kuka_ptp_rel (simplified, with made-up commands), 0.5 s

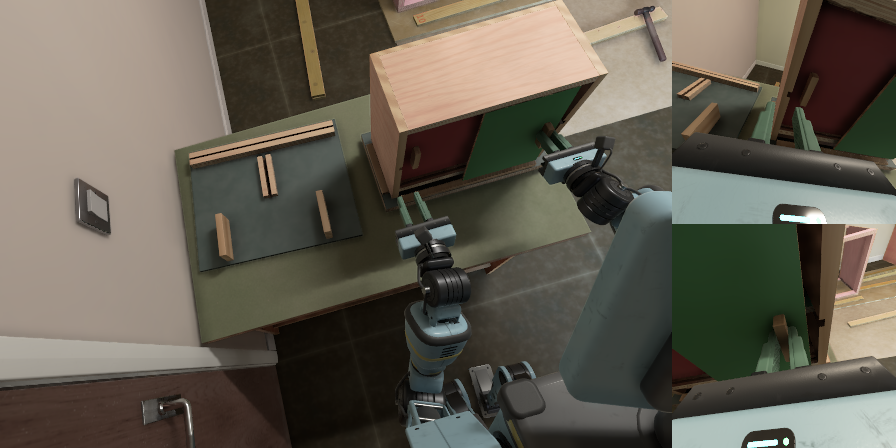R joints 59 38 -48 117 -4 -68 59, 610 -204 211, 95 0 -31, 0 -100 1, 13. L joints 30 0 -22 129 -22 -65 19, 539 146 230, 97 0 -22, 0 -100 1, 26. Torso joints 454. Base. Camera 253 311 1024, 34 0 -94, -26 -96 -9

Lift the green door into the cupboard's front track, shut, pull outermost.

R: PTP_REL {A1 0.76, A2 0.11, A3 0.55, A4 -0.51, A5 1.22, A6 0.33, A7 -0.48}
R: GRIP(0.4)
